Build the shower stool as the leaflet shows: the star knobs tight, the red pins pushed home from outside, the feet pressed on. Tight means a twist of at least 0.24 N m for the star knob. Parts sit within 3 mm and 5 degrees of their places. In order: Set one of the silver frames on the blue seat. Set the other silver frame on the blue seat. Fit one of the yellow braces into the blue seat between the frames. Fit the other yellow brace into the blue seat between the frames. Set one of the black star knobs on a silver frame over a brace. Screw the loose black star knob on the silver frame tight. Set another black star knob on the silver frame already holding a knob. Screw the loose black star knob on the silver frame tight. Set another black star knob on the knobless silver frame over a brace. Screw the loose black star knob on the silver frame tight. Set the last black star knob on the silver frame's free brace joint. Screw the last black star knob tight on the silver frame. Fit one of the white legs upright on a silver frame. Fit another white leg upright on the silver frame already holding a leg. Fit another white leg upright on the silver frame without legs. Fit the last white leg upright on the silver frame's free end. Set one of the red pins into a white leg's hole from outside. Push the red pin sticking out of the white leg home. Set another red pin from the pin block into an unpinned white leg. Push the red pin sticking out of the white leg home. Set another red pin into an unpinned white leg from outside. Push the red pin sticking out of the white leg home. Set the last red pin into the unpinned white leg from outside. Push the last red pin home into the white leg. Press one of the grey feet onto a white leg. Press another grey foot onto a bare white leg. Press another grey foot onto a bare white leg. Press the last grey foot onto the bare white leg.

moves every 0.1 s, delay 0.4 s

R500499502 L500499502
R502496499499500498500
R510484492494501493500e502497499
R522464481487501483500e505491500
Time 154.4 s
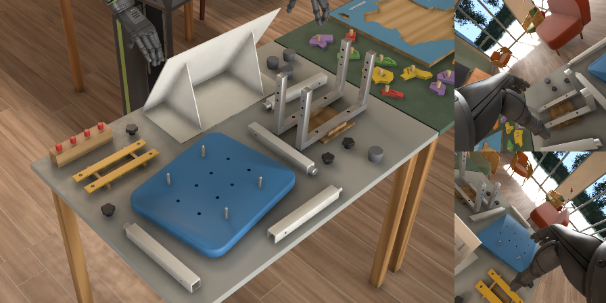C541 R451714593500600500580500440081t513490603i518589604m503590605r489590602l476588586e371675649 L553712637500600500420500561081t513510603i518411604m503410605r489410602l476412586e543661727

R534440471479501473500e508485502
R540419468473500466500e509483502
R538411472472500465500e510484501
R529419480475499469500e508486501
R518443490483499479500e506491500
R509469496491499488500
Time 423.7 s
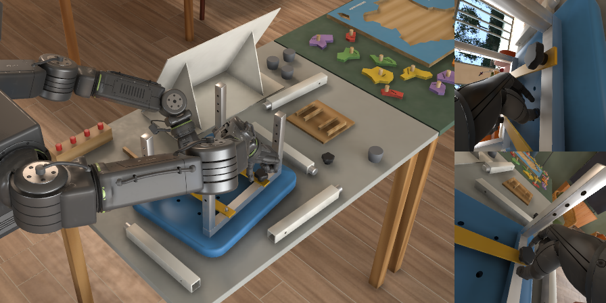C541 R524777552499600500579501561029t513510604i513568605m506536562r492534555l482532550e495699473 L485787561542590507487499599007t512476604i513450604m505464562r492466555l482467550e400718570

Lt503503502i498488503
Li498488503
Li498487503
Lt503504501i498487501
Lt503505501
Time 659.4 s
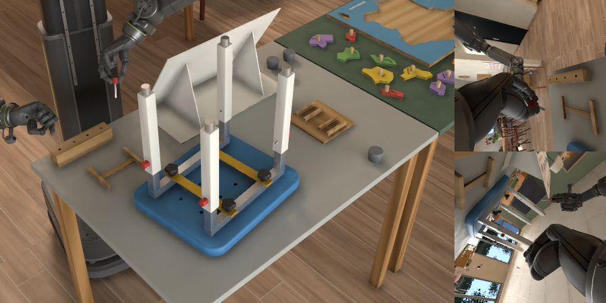C541 R393752561559502419578474557000t518537567i515540605m505537563r492534556l482533550e304696592 L429740602502579439600497499008t513472604i520453605m505451605r491464547l482465543e512666644

L524484504484517493500t501490497i499505499
L524485504484516493500t501488496i498505498
L524486504484516494500t501490497m500506497
L524486504483517494500i499504498
L524487503483517494500
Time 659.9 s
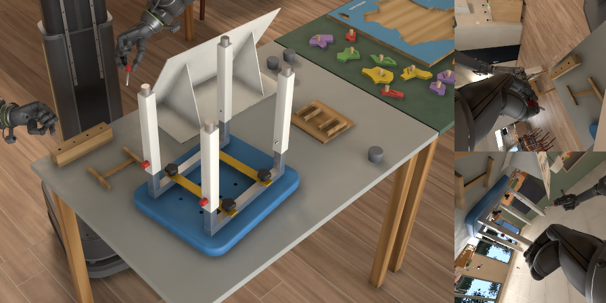C541 R393752561559502419578474557000t518537567i515540605m505537563r492534556l482533550e304696592 L439732603491563423596485476008t513472604i520453605m505451605r491464547l482465543e519657657

L524488503483517494500t500490497
L524489503484517494500
L525490503484517493500
L524491503484517493500e505509529
L524491502484516494500e505517531
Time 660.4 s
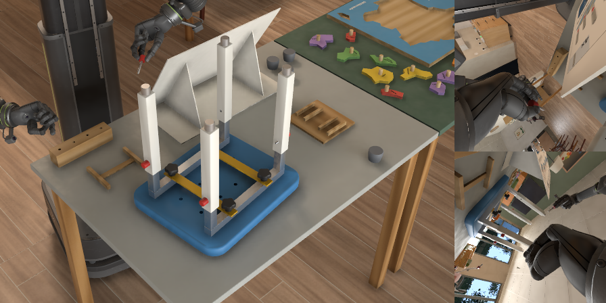C541 R393752561559502419578474557000t518537567i515540605m505537563r492534556l482533550e304696592 L449725604475544414586468459008t513472604i520453605m505451605r491464547l482465543e523653670

L524492502484516494500e504523530
L525492502484517494500e503522527
L525492503483517494500e501517521
L525492502483517494500e501513517
L524492502483516494500
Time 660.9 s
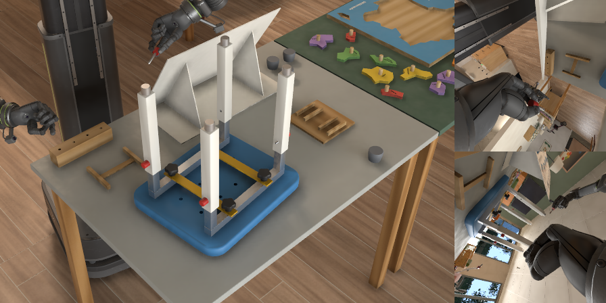C541 R393752561559502419578474557000t518537567i515540605m505537563r492534556l482533550e304696592 L457721605459529414572452450008t513472604i520453605m505450605r491464547l482465543e526656684

L524492502484516494500
L524492501484517494500
L523491501484517494500
L523491501484517494500
L520492501485515494500
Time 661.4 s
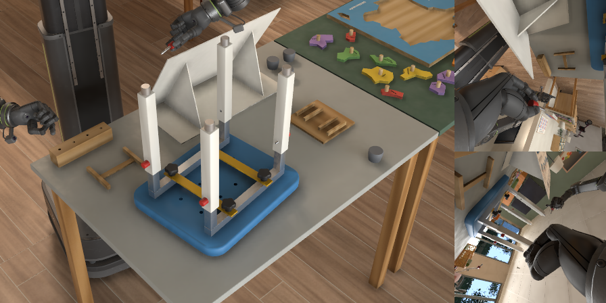C541 R394752561559502419578474557000t518537567i515540605m505537563r492534556l482533550e304696592 L468717606438512423551432448008t513472604i520453605m505450605r491464547l482465543e526663693

L517494501488512495500
L511495501491508497500
hold
hold
hold
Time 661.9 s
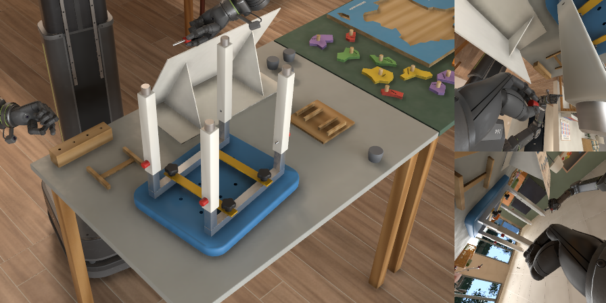C541 R394752561559502419578474557000t518537567i515540605m505537563r492534556l482533550e304696592 L478713607421502438533417455008t513472604i520453605m505450605r491464547l482465543e526664694

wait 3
R499500501 L499500500
hold
hold
L499499501
R499499500
hold
hold
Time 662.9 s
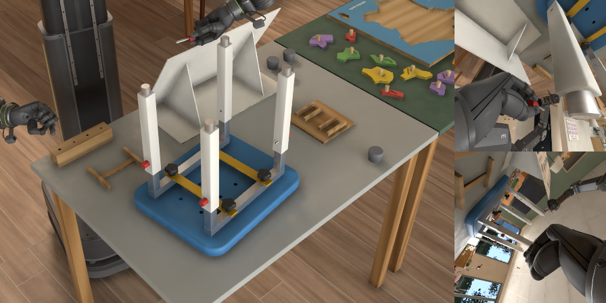C541 R393752561559502419578474557000t518537567i515541605m505537563r492534556l482533550e304696592 L480712607418500442529414459008t513472604i520453605m505450605r491464547l482465543e526664694

B502502505
B506509518
R501500501 B513518536
B518525551
B520529560
B520530560
B518526552
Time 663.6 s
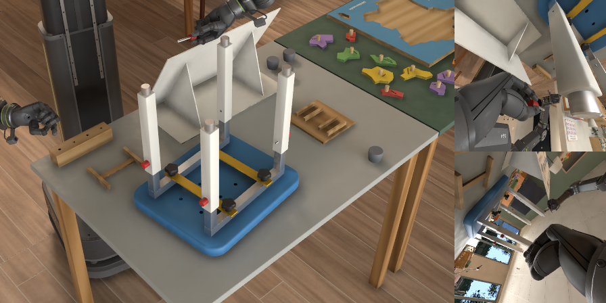C541 R396752560561502421577473558000t518537567i515540605m505537563r492534556l482533550e307696590 L482712609420501441529414459008t513472604i520453605m505450605r491464547l482465543e527664696

B513518537
B506508519
hold
hold
hold
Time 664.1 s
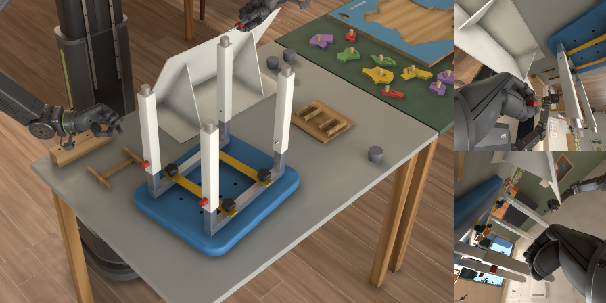C541 R439752562575503434564474572000t518537567i515541605m505537563r492534556l482533550e344696573 L513713627433500426538414466008t513472604i520453605m505450605r491464547l482465543e538664721

Lt501490497i498505498
hold
hold
hold
hold
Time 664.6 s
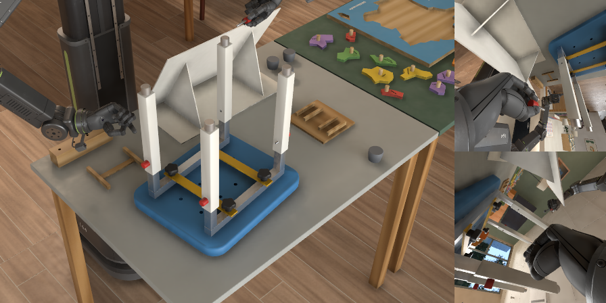C541 R443752563577502437561473574000t518537567i515540605m505537563r492534556l482533550e350696571 L515712630435500424538414467008t513472604i520453605m505450605r491464547l482465543e539664726

hold
hold
hold
L500509498
L499521495
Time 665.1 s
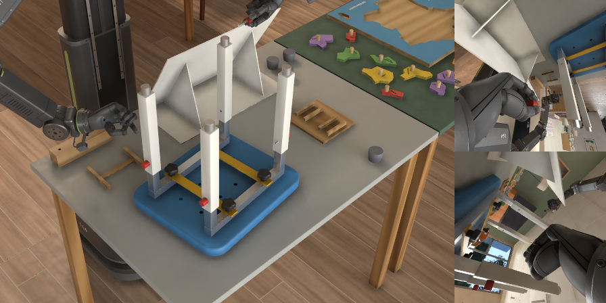C541 R444752563577502437561474574000t518537567i515540605m505537563r492534556l482533550e350696571 L516712630435500424538414467008t513472604i519453605m505451605r491464547l482465543e539664725

L499536490
L500548486
L500556484t500489496i499506498
L499561483t500487496m500507497
L499562483t501486495i499507497m500508496e501531463
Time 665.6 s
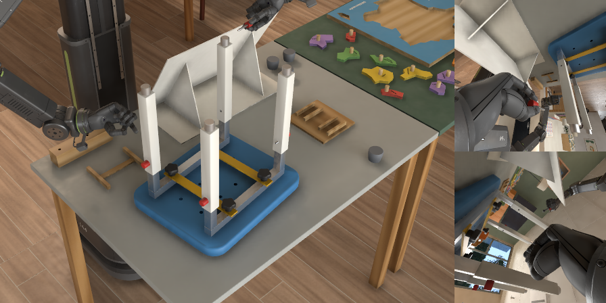C541 R444752563577502437561474574000t518537567i515540605m505537563r492534556l482533550e350696571 L516716629435500424538414467008t513472604i519453605m505451605r491464547l482465543e540665724

L499562483e498533463
L498557483e496531462
L497551483500499499500m500508497
L493540482
L490528482
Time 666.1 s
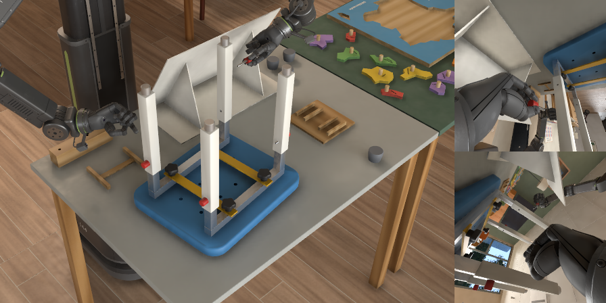C541 R444752563577502437562474574000t518537567i515540605m505537563r492534556l482533550e350696571 L517738622435500424539414467008t513472604i520453605m505451605r491464547l482465543e542675711

L488515483
L488506485
L491502490t501491497i499504499m500506497
hold
hold
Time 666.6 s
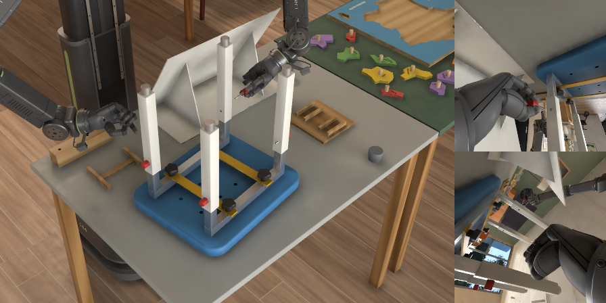C541 R444752563577502437562474574000t518537567i515540605m505537563r492534556l482533550e350696571 L515758614435500424538414468007t513472604i520454605m506450605r491464547l482465543e540688697

L499499501i498505498
hold
hold
hold
L497499498500501499500
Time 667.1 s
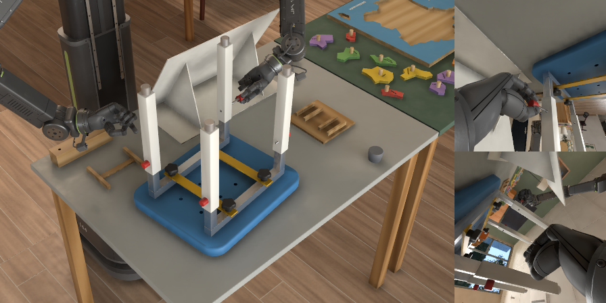C541 R444752563577502437561474574000t518537567i515540605m505537563r492534556l482533550e350696571 L512760610435500424538413468008t513473604i520453605m506451605r491464547l482465543e539690693

L495499495501501499500
L494499493
L495499494
L495499495
L495499496
hold
Lt501488497
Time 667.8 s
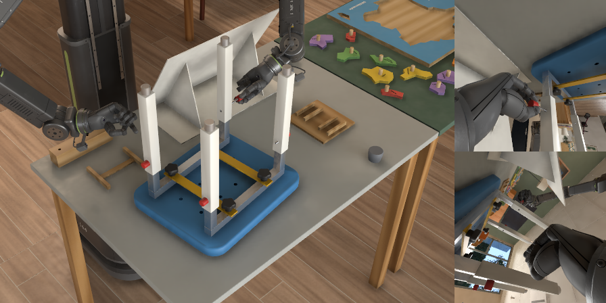C541 R444752563577502437561474574000t518537567i515540605m505537563r492534556l482533550e350696571 L511760609435501424537413467008t513473604i519453605m506451605r491464547l482465543e539689691

Lt501486496m499507497
Lt502485495i499506498
hold
Lm500508497
L496499497
